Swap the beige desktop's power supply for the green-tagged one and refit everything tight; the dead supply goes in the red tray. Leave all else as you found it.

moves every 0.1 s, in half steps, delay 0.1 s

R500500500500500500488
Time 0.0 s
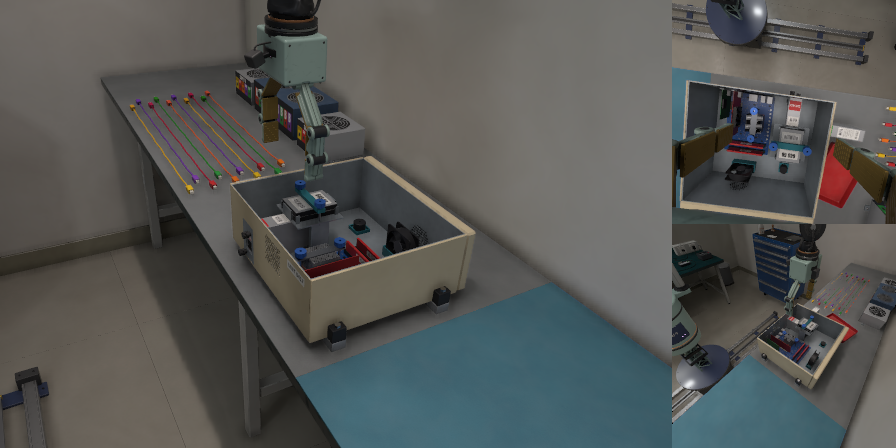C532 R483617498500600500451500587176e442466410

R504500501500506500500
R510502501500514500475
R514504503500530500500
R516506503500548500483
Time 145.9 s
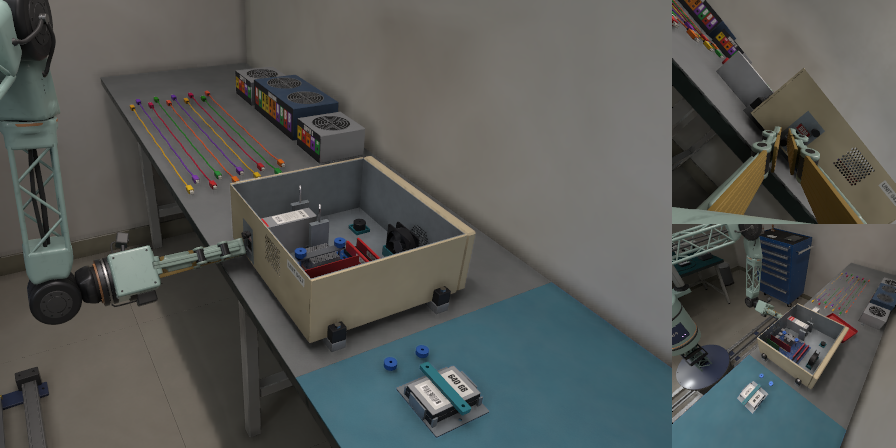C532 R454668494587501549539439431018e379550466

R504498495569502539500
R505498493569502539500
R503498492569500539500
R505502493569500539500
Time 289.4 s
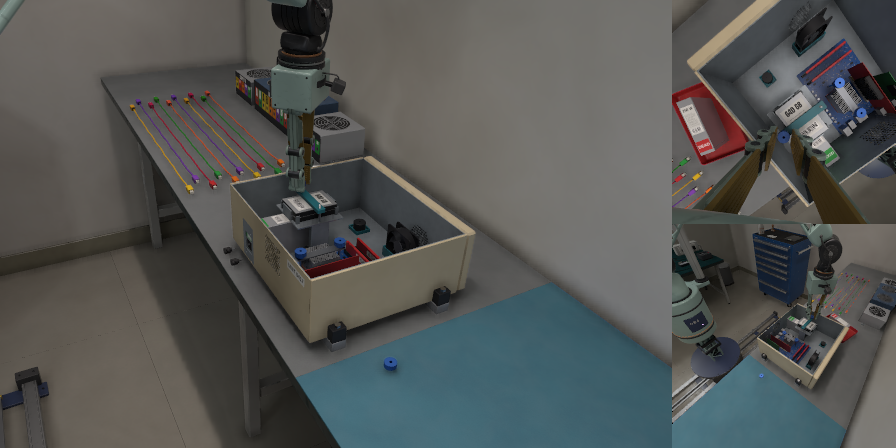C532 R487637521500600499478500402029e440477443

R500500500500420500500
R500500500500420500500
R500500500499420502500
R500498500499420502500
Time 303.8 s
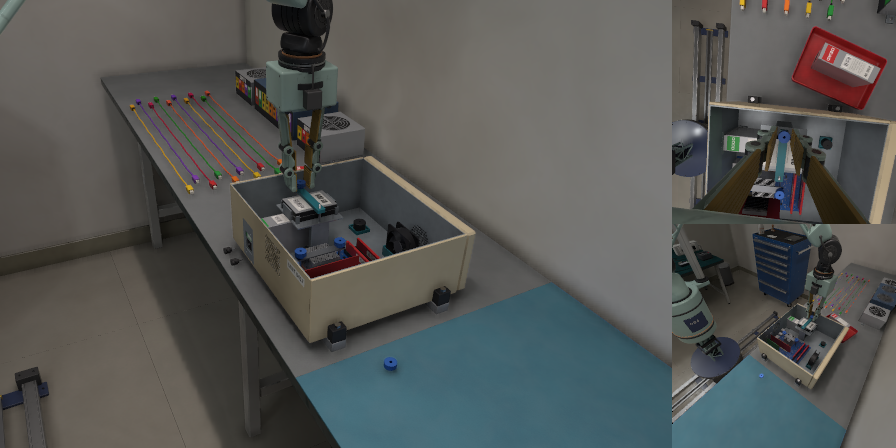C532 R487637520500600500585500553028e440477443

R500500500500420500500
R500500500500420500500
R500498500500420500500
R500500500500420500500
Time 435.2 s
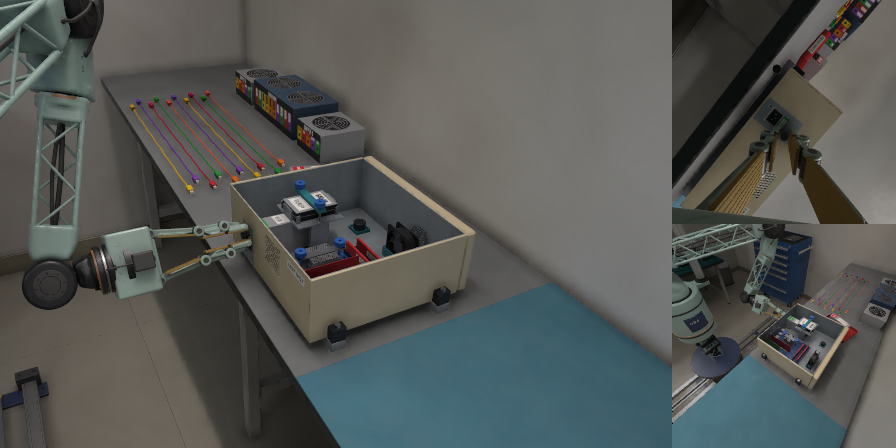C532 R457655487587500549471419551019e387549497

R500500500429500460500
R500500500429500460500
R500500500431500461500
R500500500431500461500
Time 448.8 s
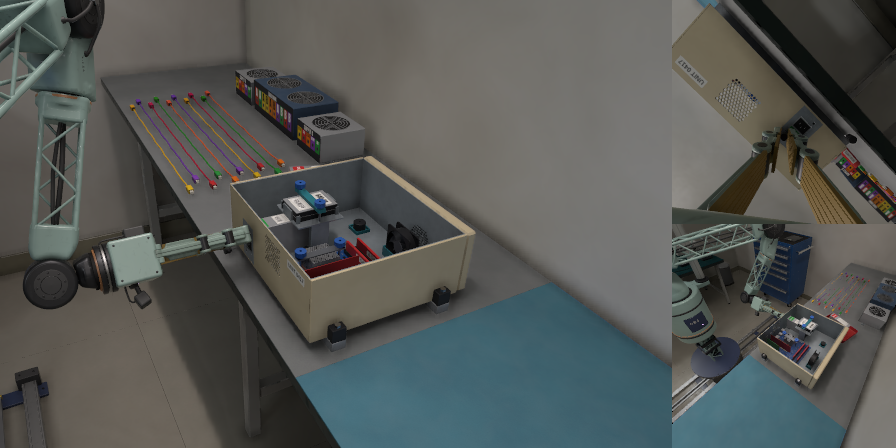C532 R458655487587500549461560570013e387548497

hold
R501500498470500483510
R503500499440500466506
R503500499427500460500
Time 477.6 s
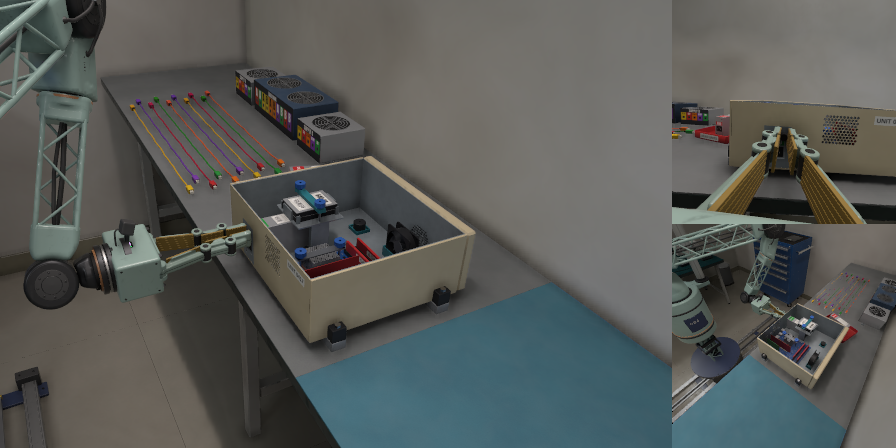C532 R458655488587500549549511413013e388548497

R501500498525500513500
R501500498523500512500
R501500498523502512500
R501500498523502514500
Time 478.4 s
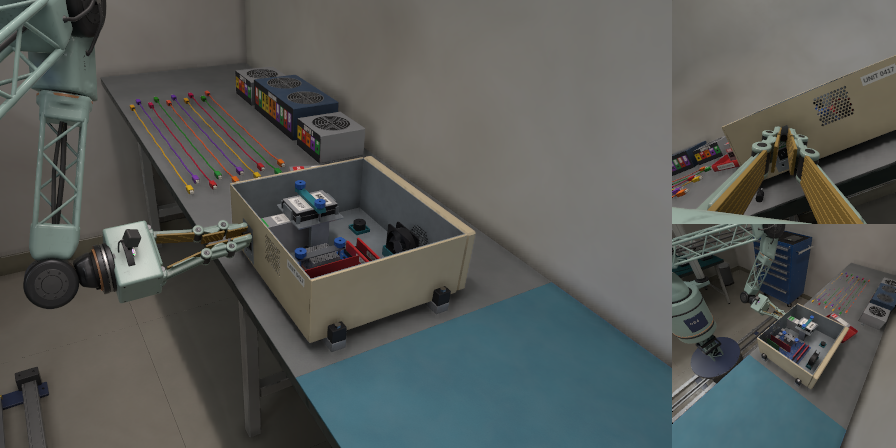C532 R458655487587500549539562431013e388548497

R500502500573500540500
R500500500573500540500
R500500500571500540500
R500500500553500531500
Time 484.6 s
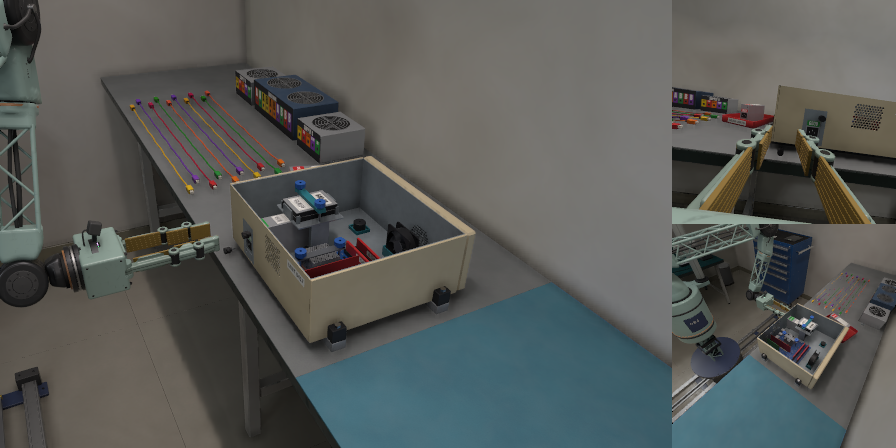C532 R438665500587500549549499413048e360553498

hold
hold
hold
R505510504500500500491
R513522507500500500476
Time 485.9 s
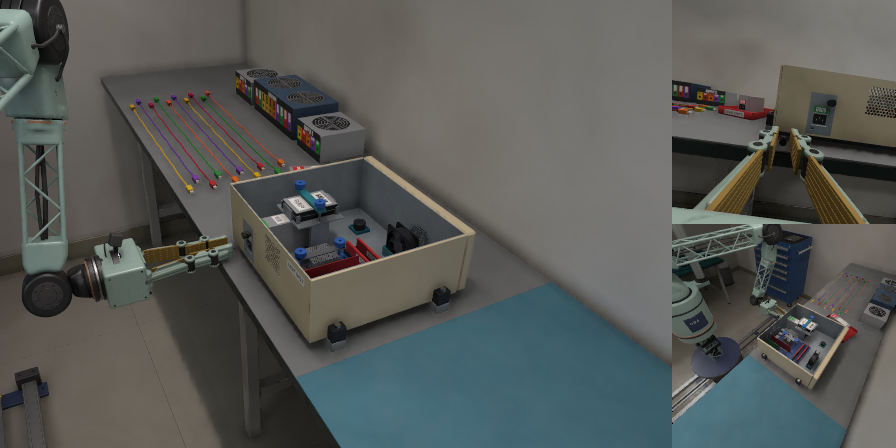C532 R445674504587500548548499413023e369561500

hold
R500500500
hold
hold
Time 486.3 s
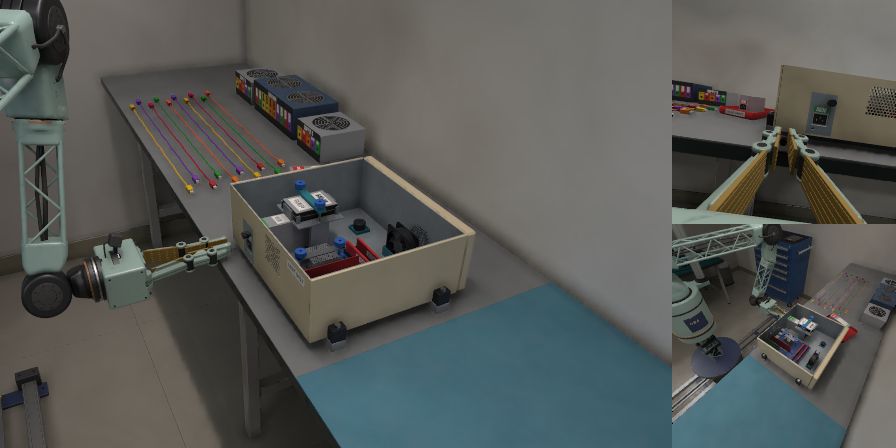C532 R445674504587500549549499413013e370562500

hold
R500500500500500500494
hold
hold
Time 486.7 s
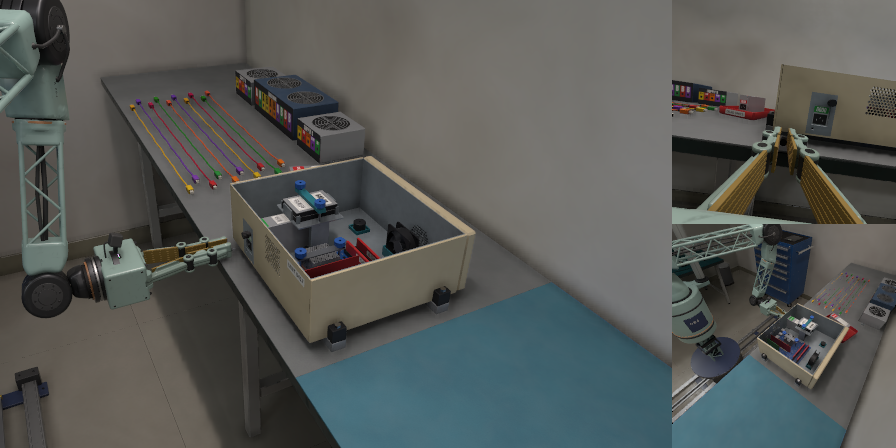C532 R445674504587500549549499413013e370562500

R501490498
R499480496
R503480491491500495500
R507488486479502488500
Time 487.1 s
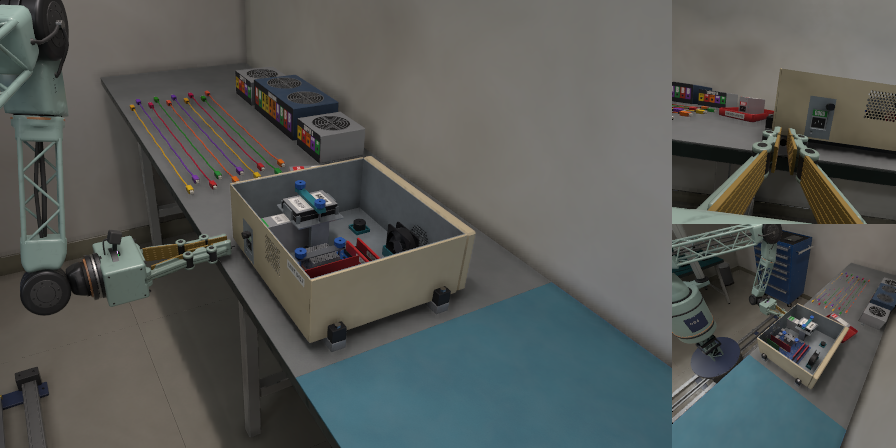C532 R445671503587501549549499413013e370560499

R510492482463502478500
R509494480451500470500
R512494477444500466500
R512494477441500464500
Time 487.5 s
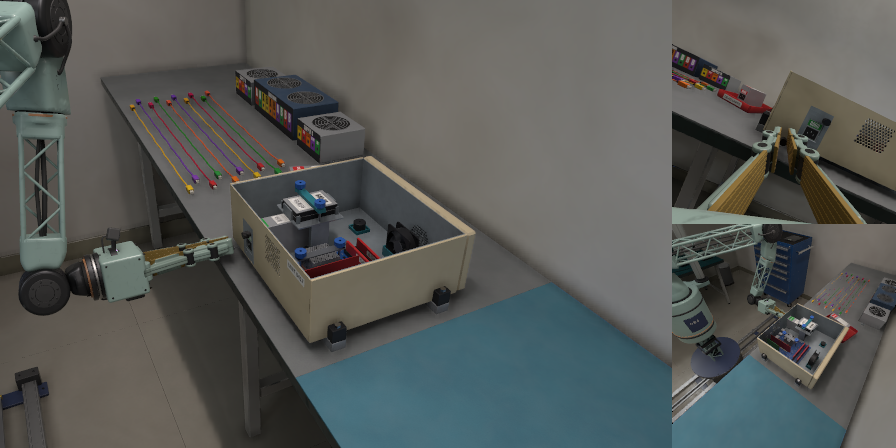C532 R447670499587501549546464419013e372558499

R512492477444500467500
R512492479451500472500
R510494482465500479500
R509496486481502487500
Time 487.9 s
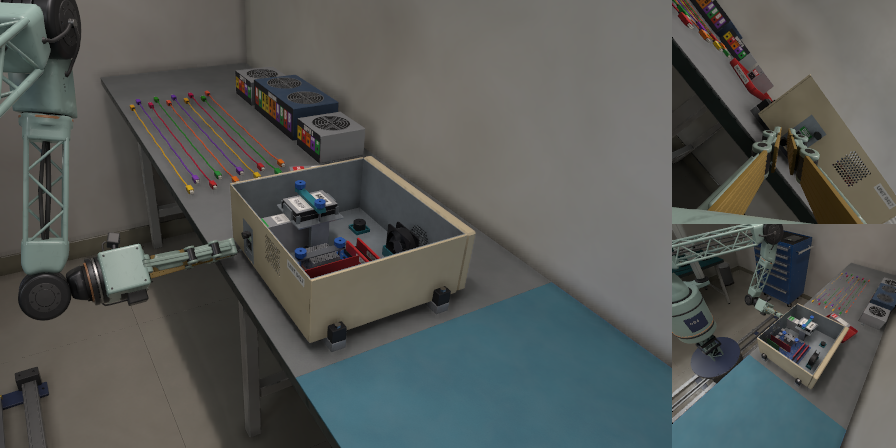C532 R449668495587501549534426442013e375559499

R505498491492502493500
hold
hold
hold
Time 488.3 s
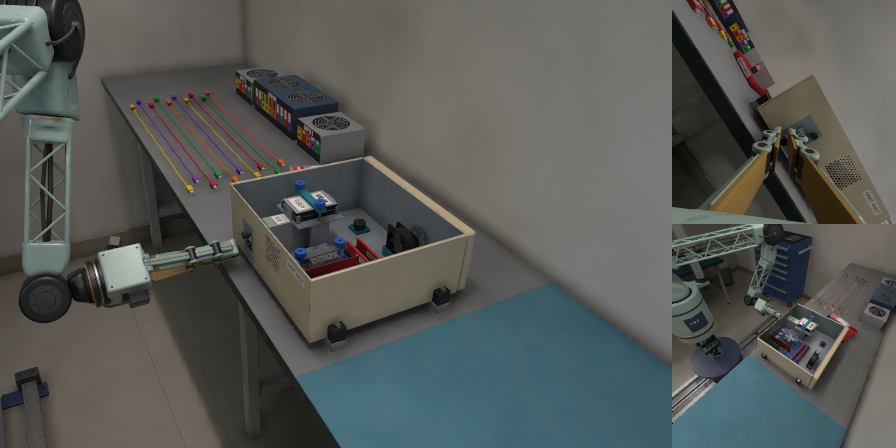C532 R450668493587500549530422446013e377560499

R503502503
R509502505
R513502507
R511500506499498502500
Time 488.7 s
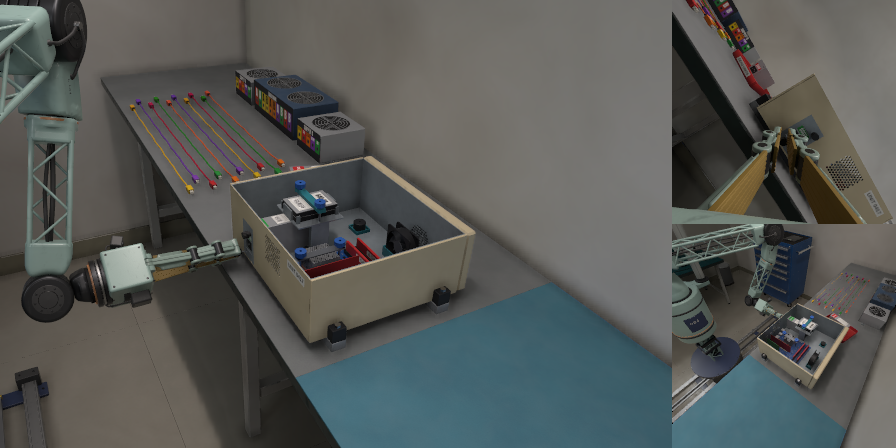C532 R452668494587500548530422446013e377560500

R509500503
R508500503
hold
R503500503506500502500
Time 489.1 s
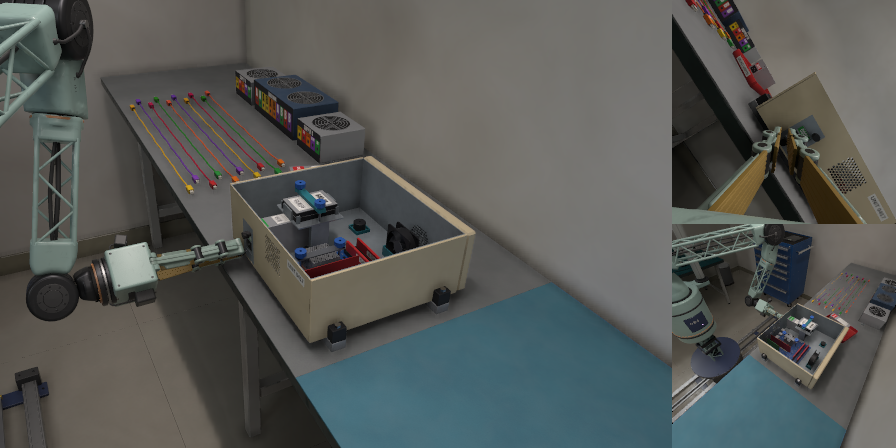C532 R453668494587501549531422446013e380559499

R504500501530500517500
R506498500554500532500
R507498498567500538500
R507498498571500540500
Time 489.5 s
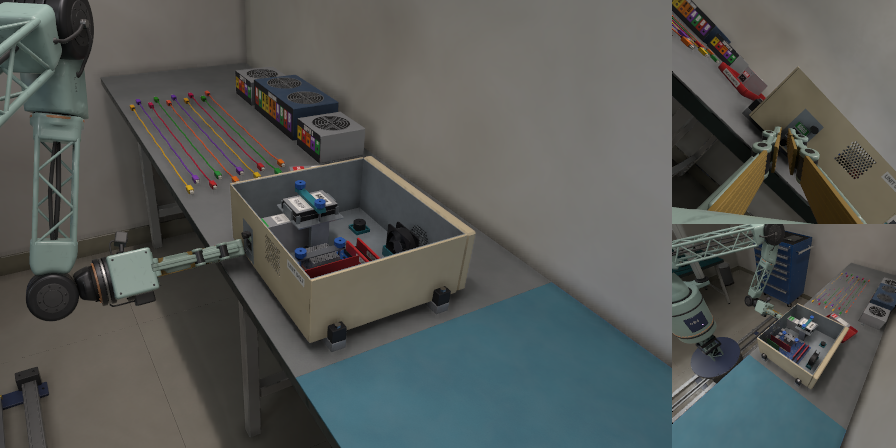C532 R453667494587501549541445428013e381559499

R507500498571500540500
R507500498571500540500
R507502498569502539500
R507502498568502541500
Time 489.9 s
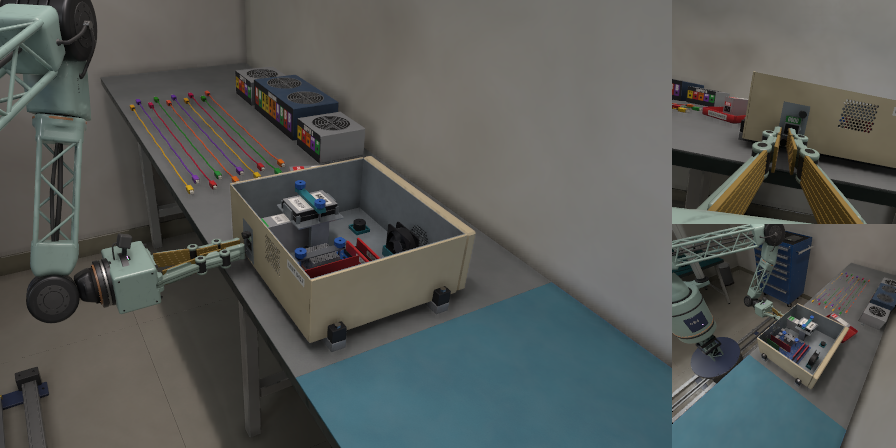C532 R454667493587500550550502413013e382559499

R507502498570500542500
R507504498571500540500
R506506500571502540500
R506504500565502538500
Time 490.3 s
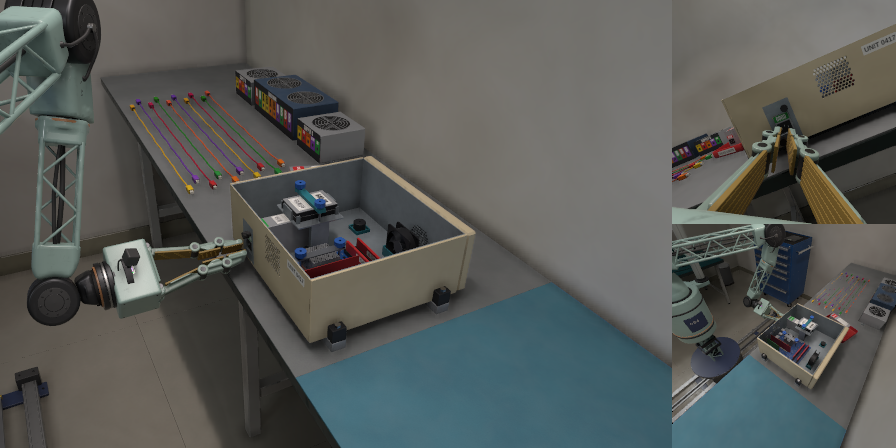C532 R455668491587500550541557429013e383560499

R506504502540500525500
hold
R503502503504502501500
hold
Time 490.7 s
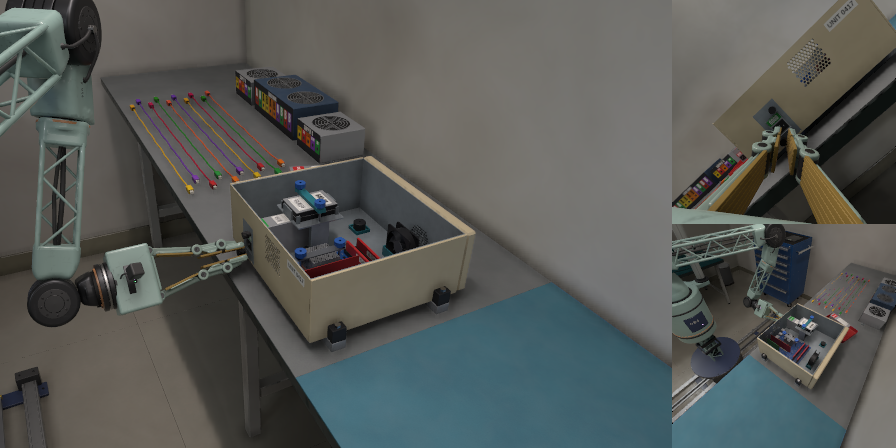C532 R455668491587500549531578445013e384561500

hold
R502498505472500484510
R502496507442500467506
R499496508431500461500
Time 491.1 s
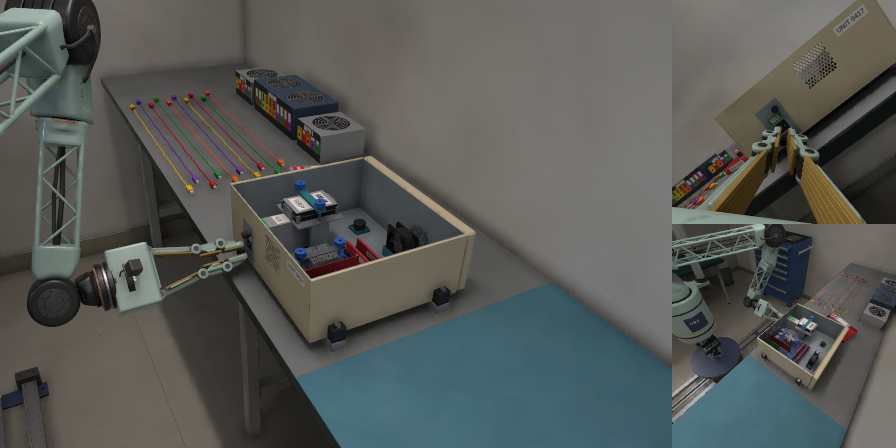C532 R455668491587500549536567435013e383561500

R499498508431500461500
R498498506429500460500
R496498505431500461500
R494498504431500461500
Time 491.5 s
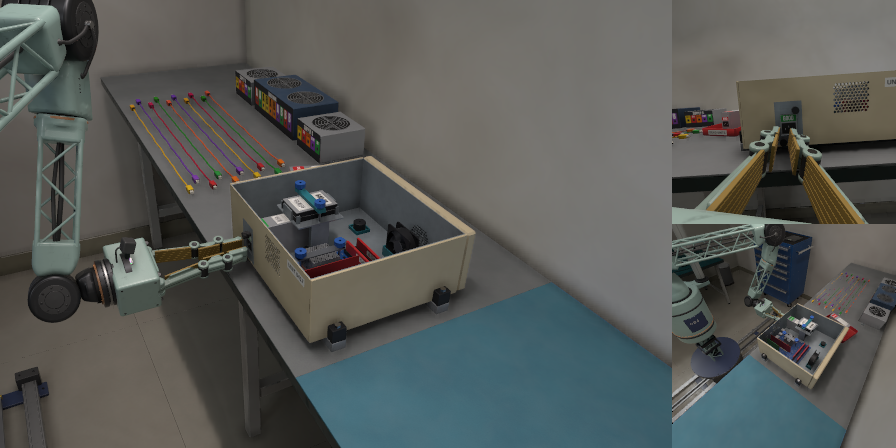C532 R455667493587500549548513413019e382559499

R494500506431498461500
R496500505431498461500
R496502505431500461500
R496504505431500461500
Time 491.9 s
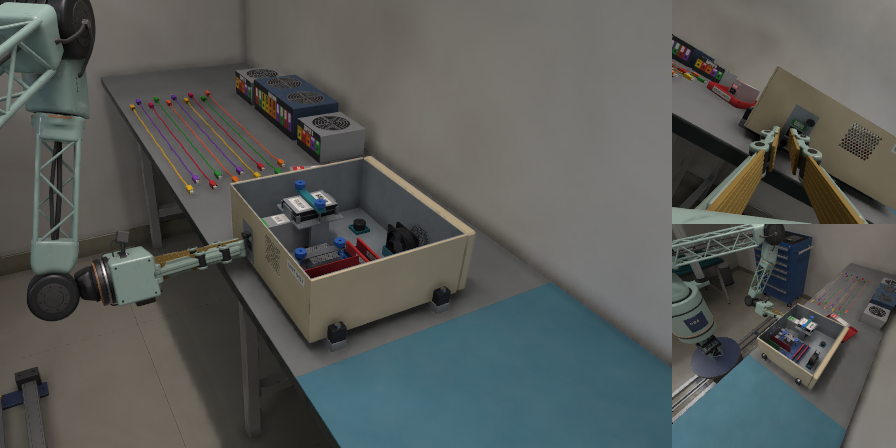C532 R454667494587500549544455422019e381558499

R496504505442500467490
R499500502489500494500
R501498498540500525500
R504496495565500538500
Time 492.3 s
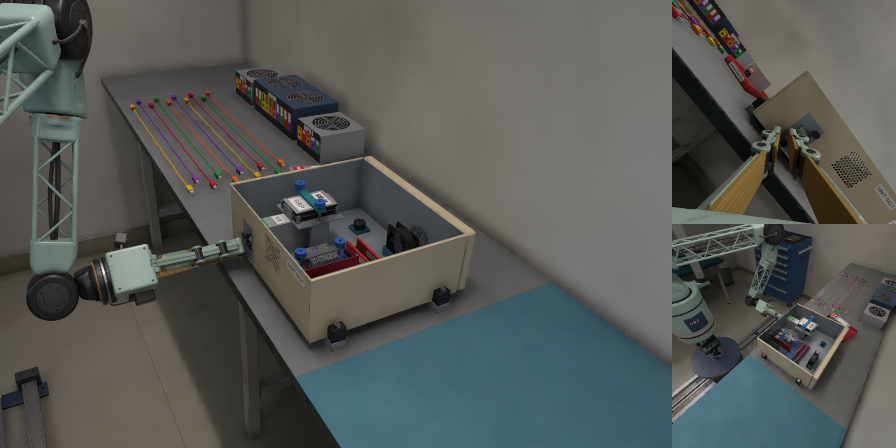C532 R453667495587500549536433435014e380559499

R504498495571500540500
R505500493571500540500
R505500493571500540494
R504502495571500540500
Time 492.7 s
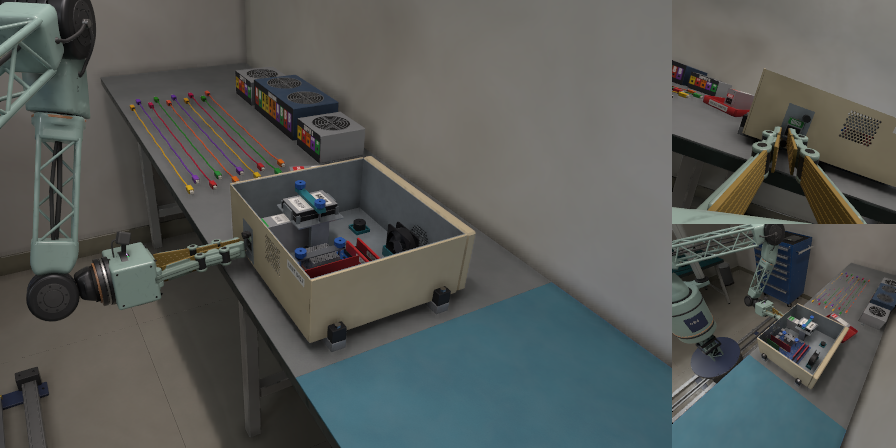C532 R454667493587500549549486414013e382558499

R502502494570502542500
R502504494568502541500
R502504494568500541500
R501506496571500540500
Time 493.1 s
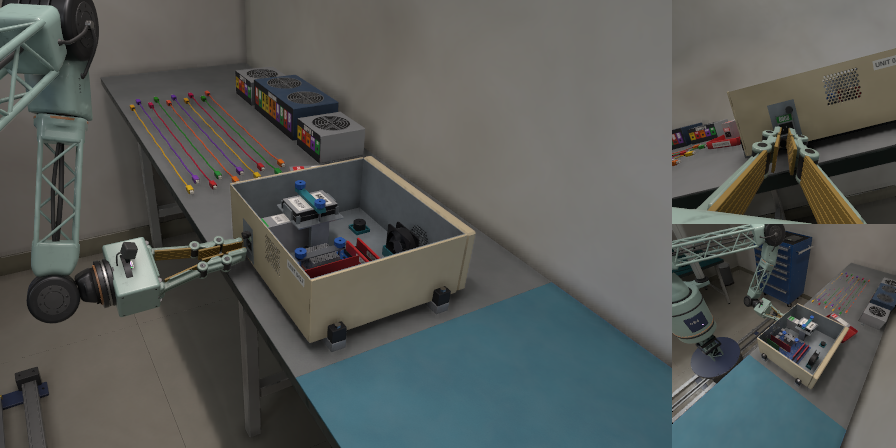C532 R455667492587500549544545422013e383559499

R501506496559502536510
R499502502512502508506
R496498505460500480500
R496496505434500464500
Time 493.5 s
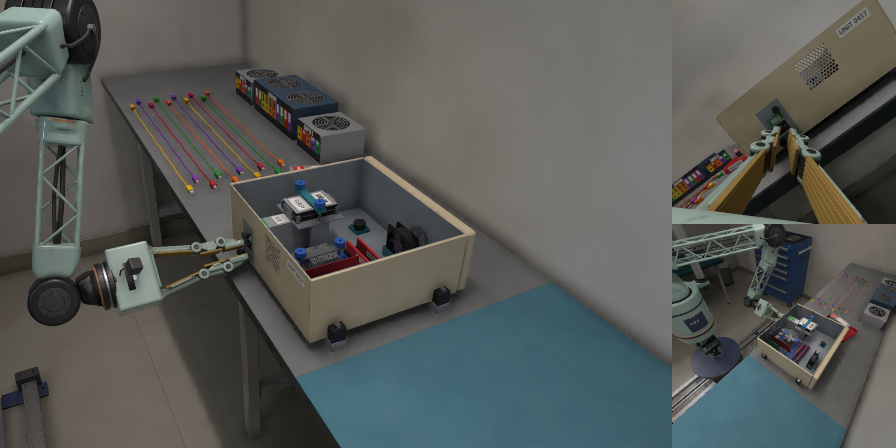C532 R455668491587500549536567435019e383560499

R498496506429500460500
R497498508429500460500
R495498507431500461500
R496500505431498461500
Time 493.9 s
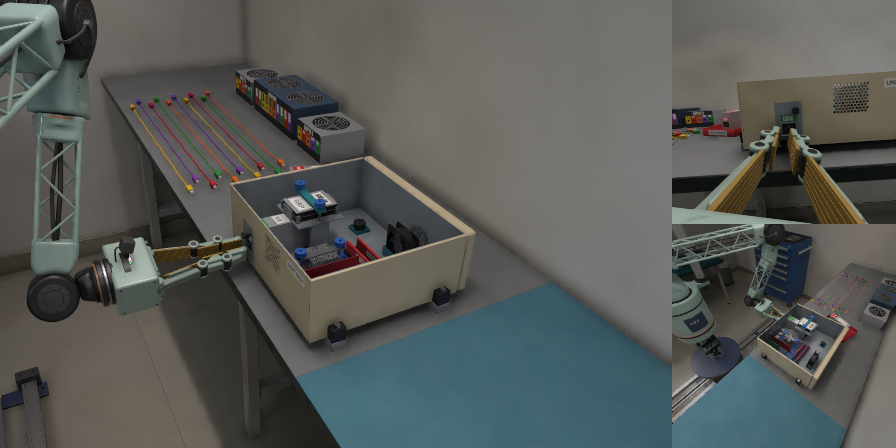C532 R454667493587500549548513413019e382559499

R496502505431498461500
R498502506431500461500
R495502507431500461500
R496504505431500461500
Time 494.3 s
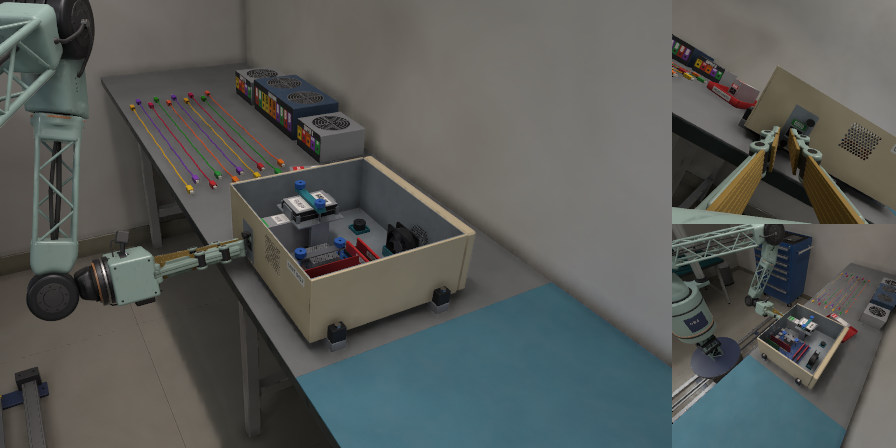C532 R453667494587500549544455422019e381558499

R497504503442498467490
R500502500489498494500
R503496497540500525500
R503496497565500538500
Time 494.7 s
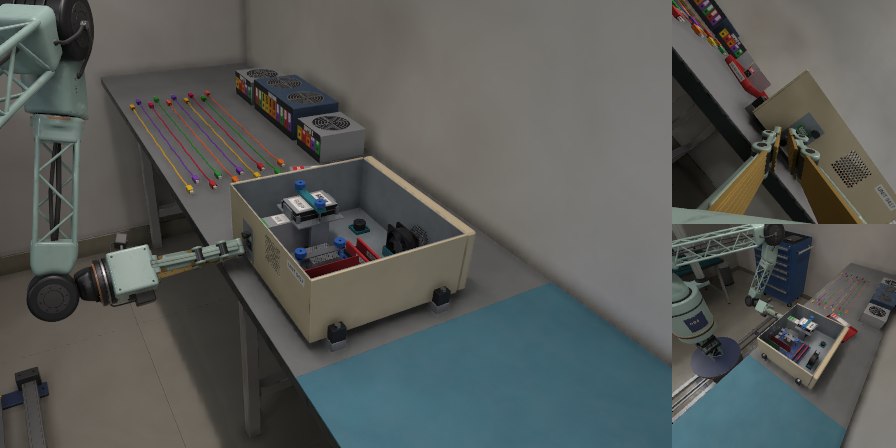C532 R453668494587500549537433435013e380559499

R504496495571500540500
R504498495571500540494
R504498495569502539500
R504500495569502539500
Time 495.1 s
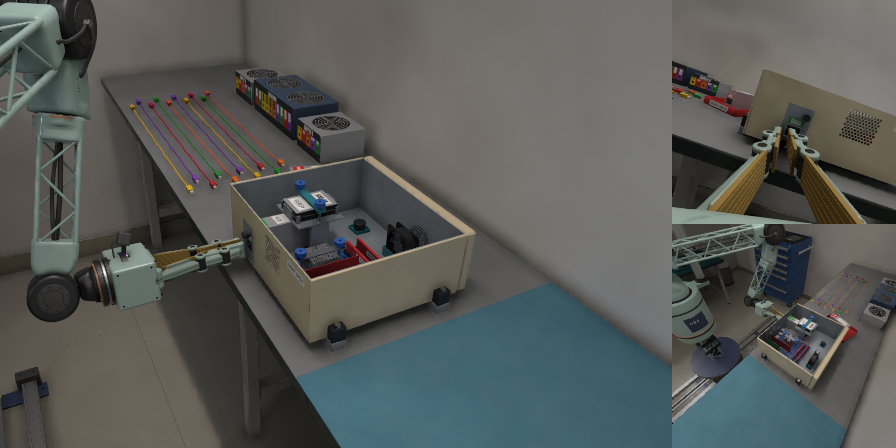C532 R454667493587501550549487414013e382558499

R504502495569502539500
R504502495569500539500
R504504495569502539500
R504504495569502539500
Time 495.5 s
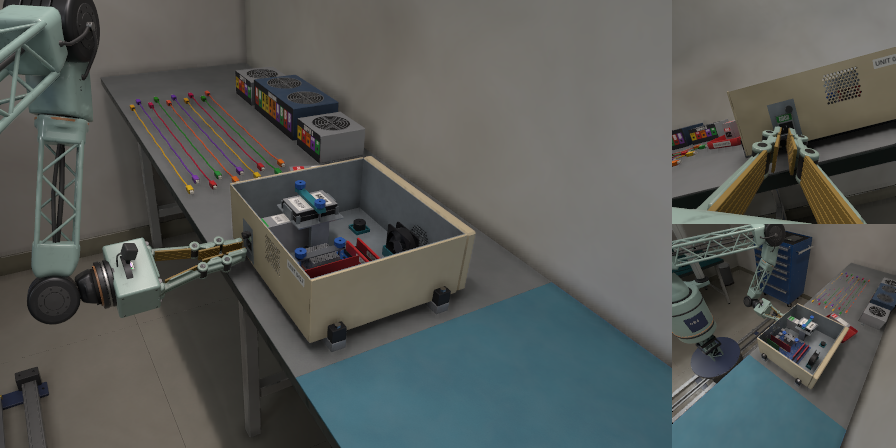C532 R455667492587500549544545422013e383559499

R501504496559500536510
R500500500510500508506
R499498504457502476500
R498496506433502462500
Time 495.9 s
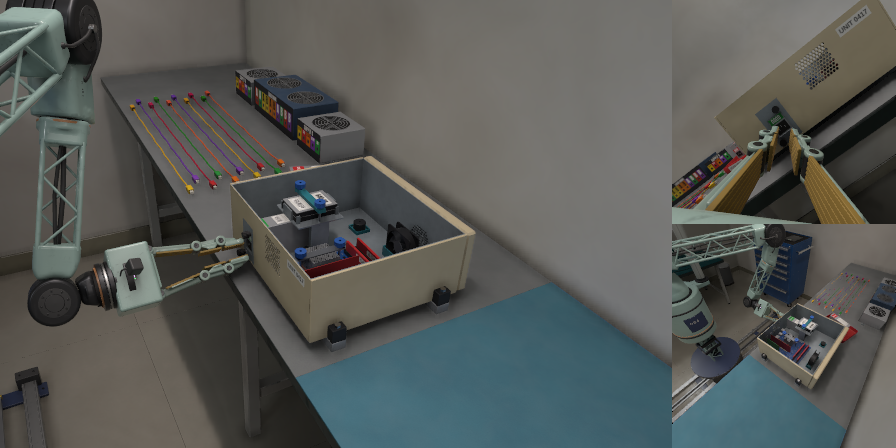C532 R455667491587500549536567435023e384560499

R496496505431500461500
R496498505431500461500
R495498507431500461500
R497500508431500461500
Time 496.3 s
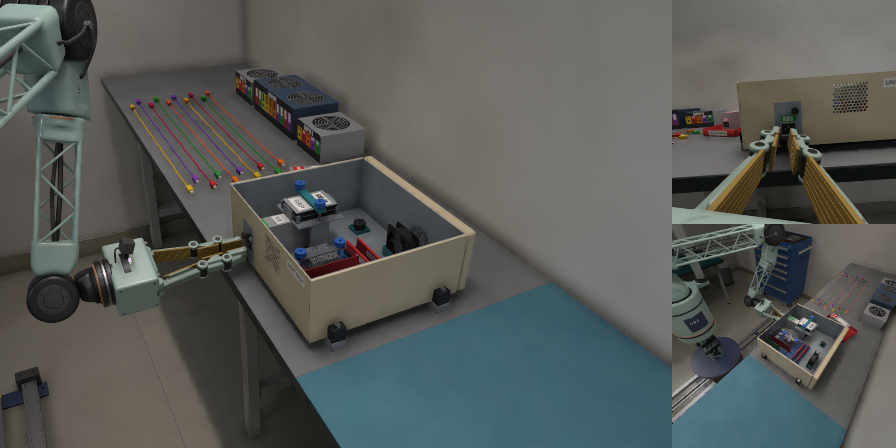C532 R454667493587500549548513413019e382559499

R495500507431498461500
R495502507430498463500
R496502505431500461500
R496504505431500461500
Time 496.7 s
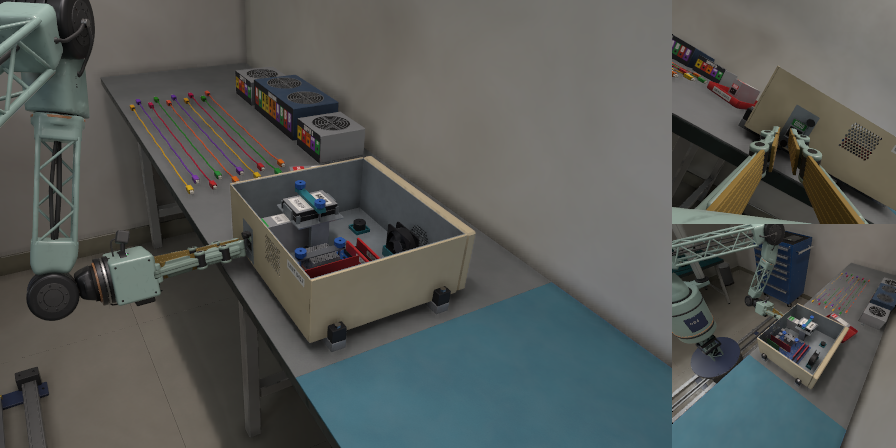C532 R453667494587500549544455422019e381558499

R499506504440500466490
R500500500489500494500
R501498496540500525500
R502494494565500538500
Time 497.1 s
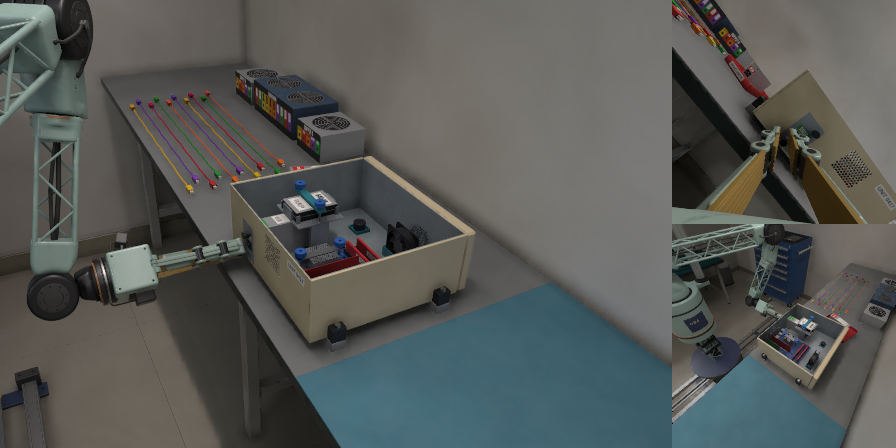C532 R453668494587500549536433435014e380559499

R502496494571500540500
R502498494571500540500
R502498494571500540494
R502500494569502539500
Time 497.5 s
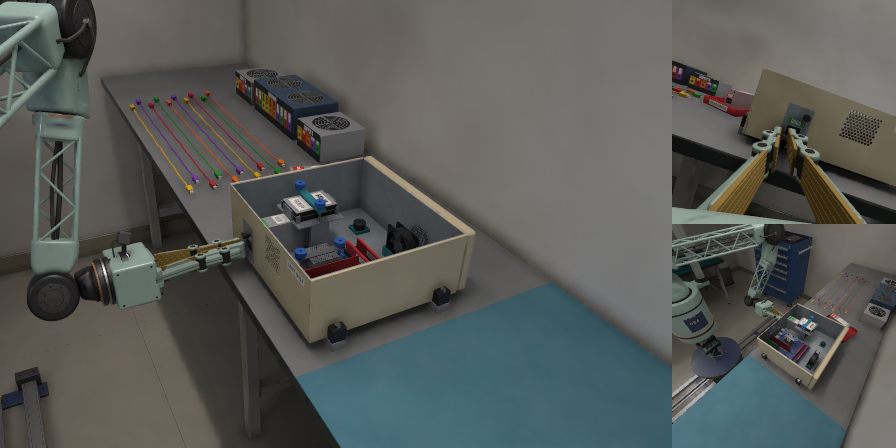C532 R454667493587501549549487414013e382558499

R502502494569502539500
R502502494569502539500
R502504494569500539500
R502504494569502539500
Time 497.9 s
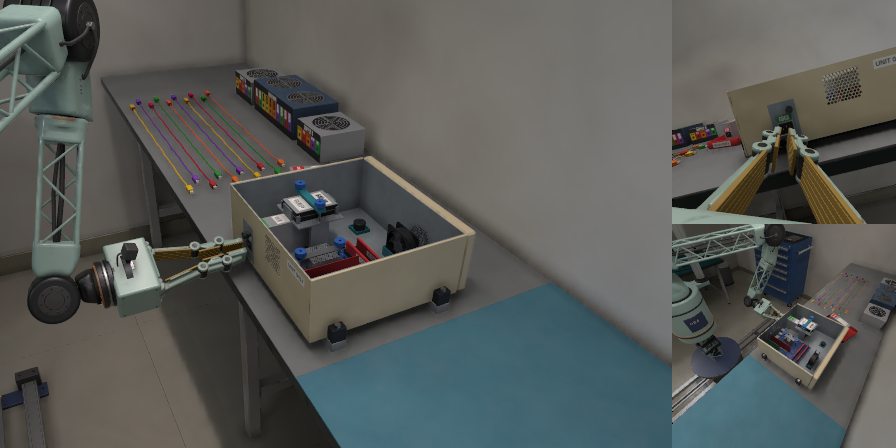C532 R455667492587500549544545422013e383559499

R501504496560502534510
R500500500510500508506
R497498503459500479500
R496496505434500464500
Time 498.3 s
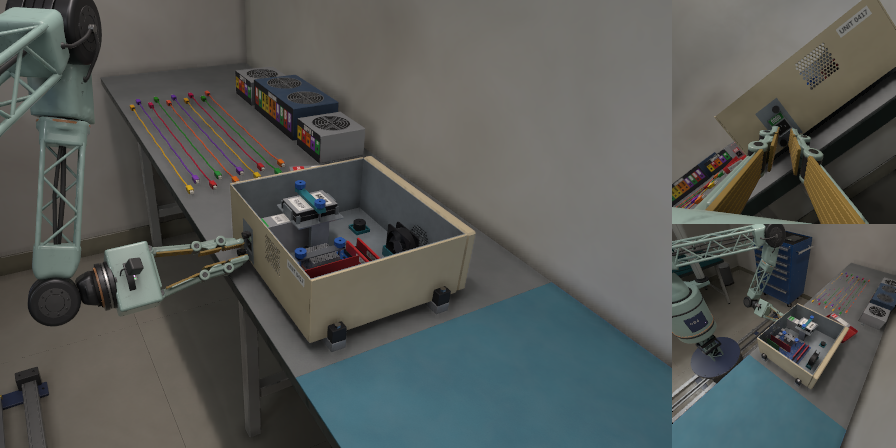C532 R455668491587500549536567435021e383560500

R497496508429500460500
R498498506431500461500
R496498505431500461500
R495500507431500461500
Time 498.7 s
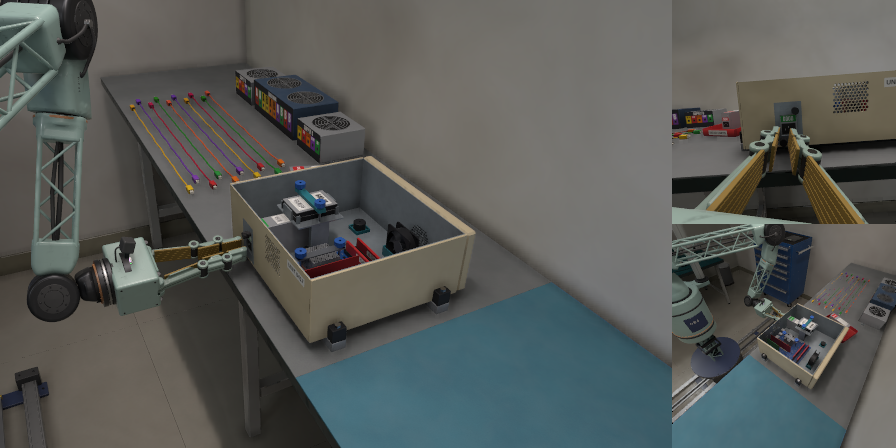C532 R454667493587501549548514414019e382558499

R497500508431498461500
R495502507431498461500
R496502505431500461500
R496504505431500461500
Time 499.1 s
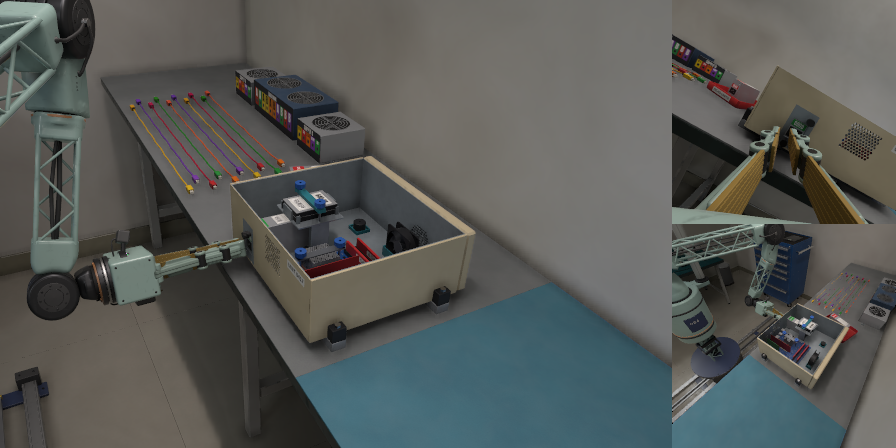C532 R453667494587500549544455422019e381558499

R499504504436500465500
R499504504459498477500
hold
R500500500
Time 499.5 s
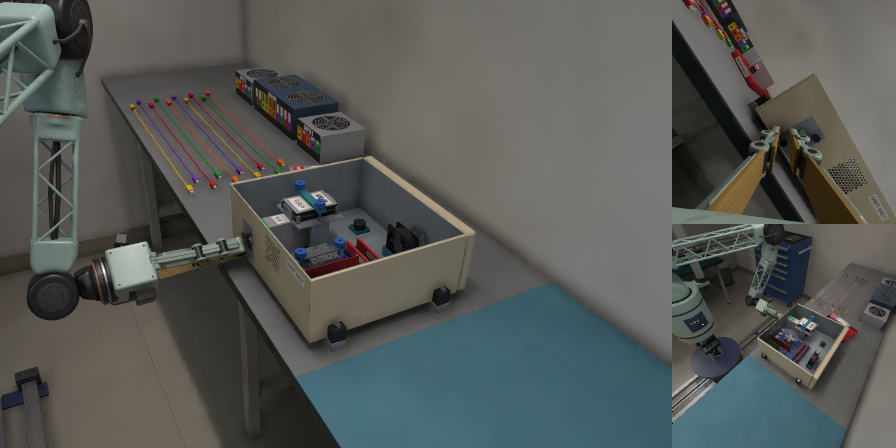C532 R453668495587500549531422446019e380558499

hold
R500500500505500504490
R501498498528500516500
R502496494555500530500
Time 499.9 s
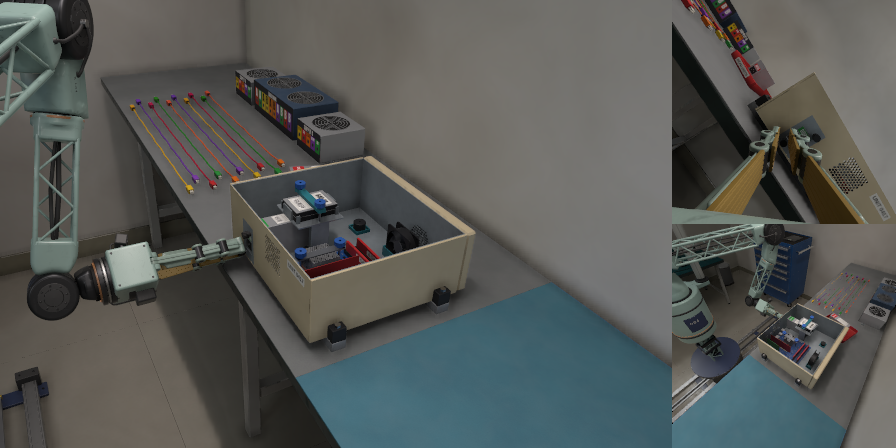C532 R453668495587501549533425443018e380558499

R504496495567500538500
R504498495569502539500
R504500495569502539500
R502500494569502539494
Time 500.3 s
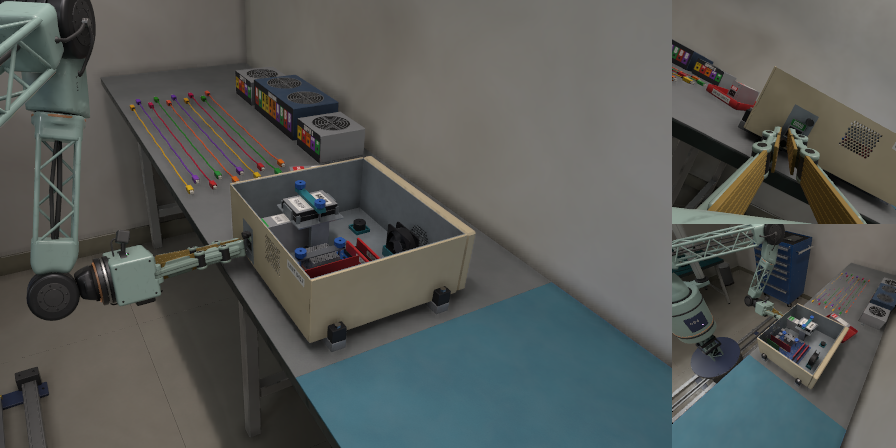C532 R454667494587500549547472416013e381558499

R504502495569500539500
R504502495569502539500
R504504495570502542500
R502504494570500542500
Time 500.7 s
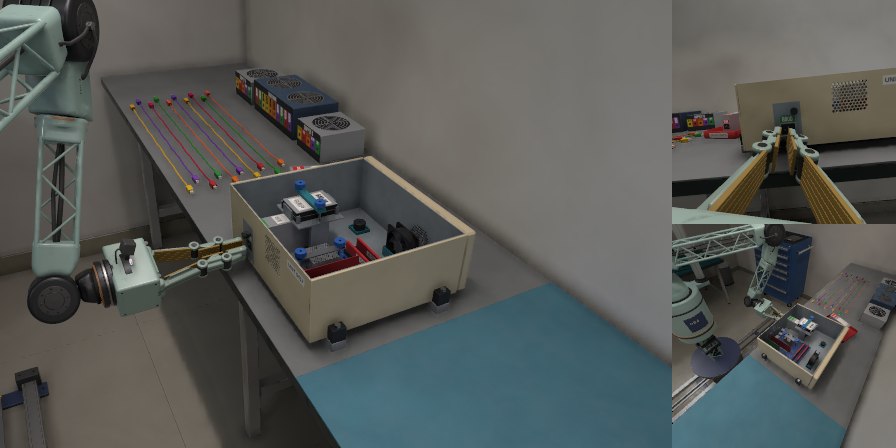C532 R455667492587500549547531417013e383559499

R501506496568500541500
R501506496558502533510
R499502502510502508506
R496498505459500479500
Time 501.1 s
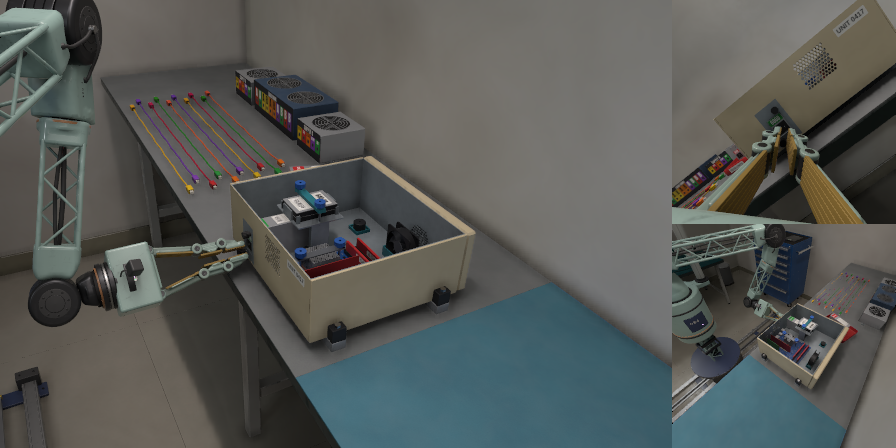C532 R455668491587500549533574441014e384561500

R496496505434500464500
R498498506429500460500
R498498506429500460500
R496498505431500461500
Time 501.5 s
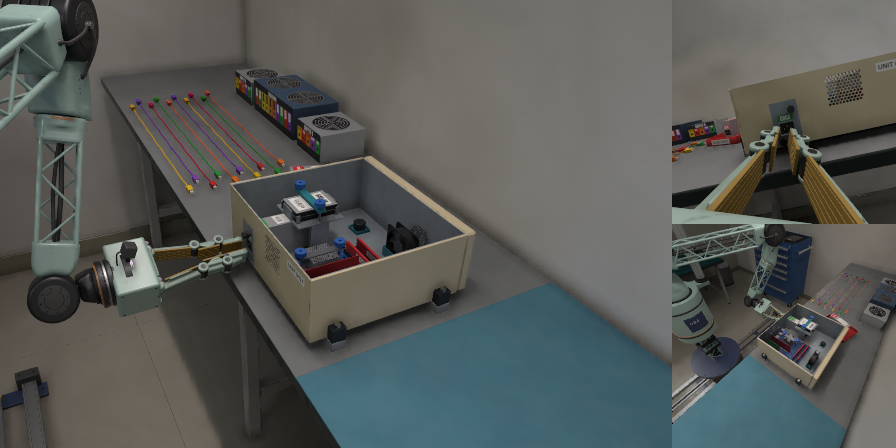C532 R454667492587500549547528416019e382559499

R495498507431500461500
R495500507431498461500
R495502507431498461500
R498504506431500461500
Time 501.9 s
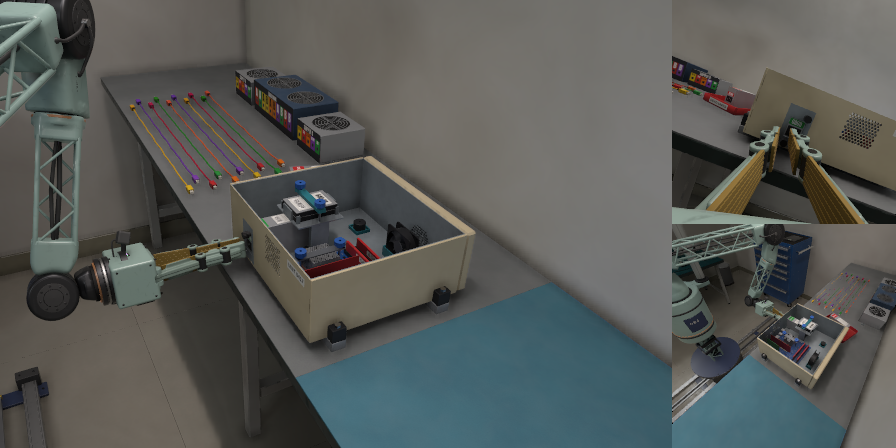C532 R454667494587500549547469417019e381558499

R498504506431500461500
R497504503442500467490
R498500499489500494500
R501498498540500525500
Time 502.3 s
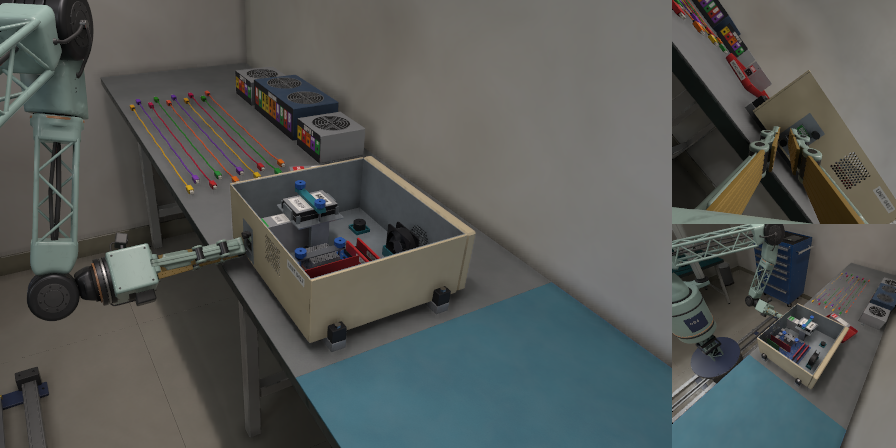C532 R453668495587500549533427441019e380559499

R504496495565500538500
R504498495571500540500
R504498495571500540500
R504500495571500540494
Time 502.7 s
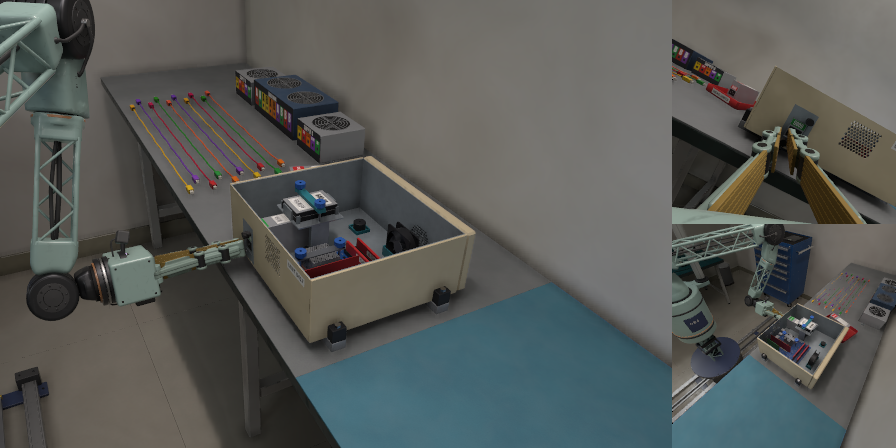C532 R454667493587500549547472416013e381558499

R504500495571500540500
R504502495569502539500
R504502495568502541500
R504504495570500542500
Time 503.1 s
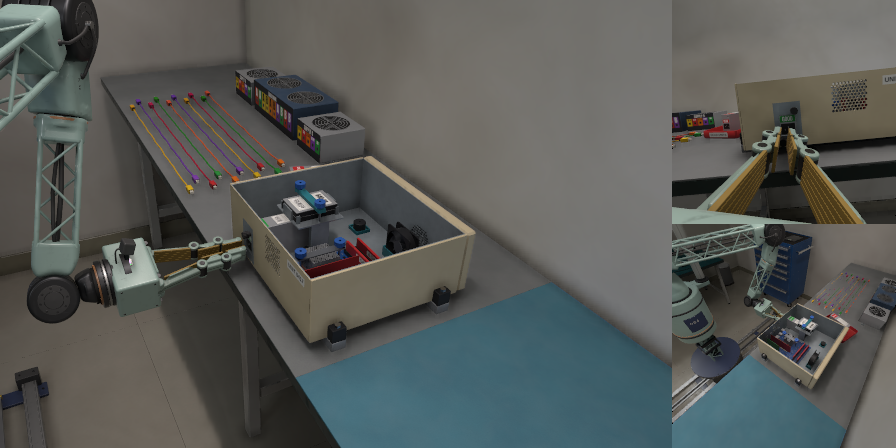C532 R454667492587500549546531417013e382559499

R503504497569500539500
R503504497558502533510
R500502500513502507506
R498498506461500478500
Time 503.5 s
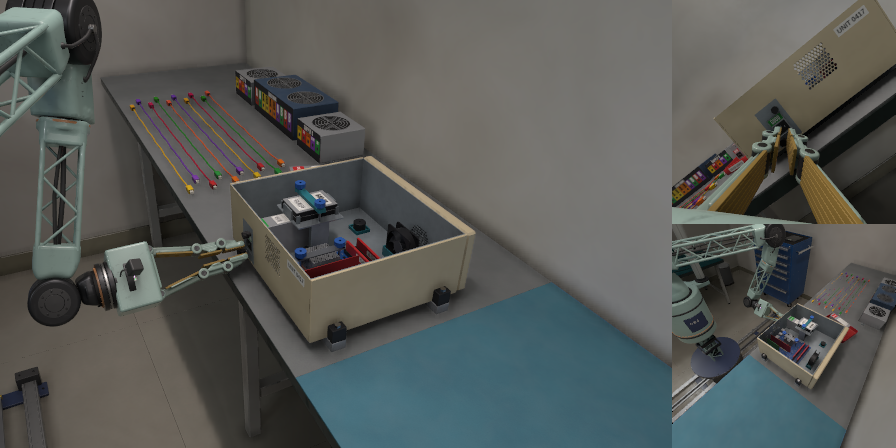C532 R455668491587500549533573441014e384560499

R497496508434500464500
R498496506429500460500
R496498505429500460500
R496498505431500461500
